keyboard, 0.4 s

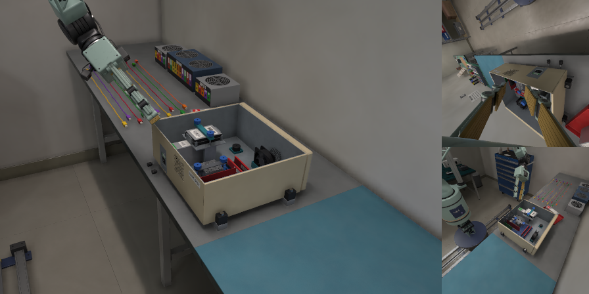R -185 495 988, 67 60 -44, -3 61 79, 56. Base. Camera 1512, 2 52 85, 100 -5 0

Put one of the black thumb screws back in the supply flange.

> a21 f10 s15 k30 q24 l3 z3
